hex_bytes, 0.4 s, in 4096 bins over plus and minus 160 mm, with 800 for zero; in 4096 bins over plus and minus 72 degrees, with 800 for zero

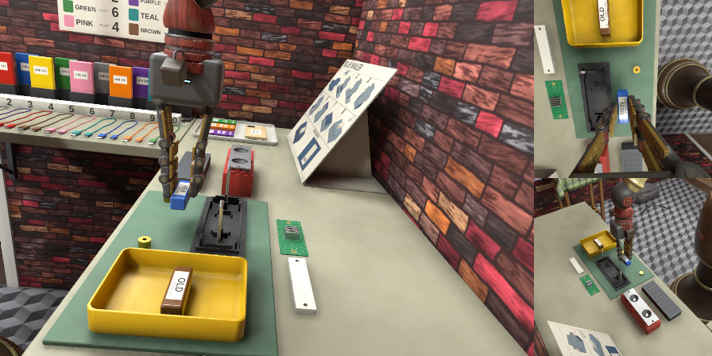R -101 209 506, -1 100 0, -100 -1 -3, 21. Camera 286, 4 35 94, 99 -12 0

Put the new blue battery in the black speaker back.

7FB54D806809800800EE4
